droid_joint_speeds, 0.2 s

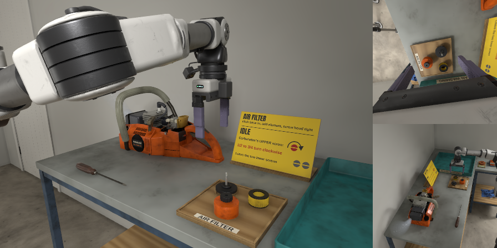R joints 66 101 -81 101 -77 97 -78, 718 -123 197, -1 0 -100, 91 42 0, 110. Torso joints 615. Base. Camera 356 -638 364, 47 85 -24, 87 -49 -4

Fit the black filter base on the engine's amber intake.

[-0.05, -0.01, -0.08, -0.36, -0.10, -0.02, -0.07, 0.00, 0.000, 0.000, 0.000, 0.00]
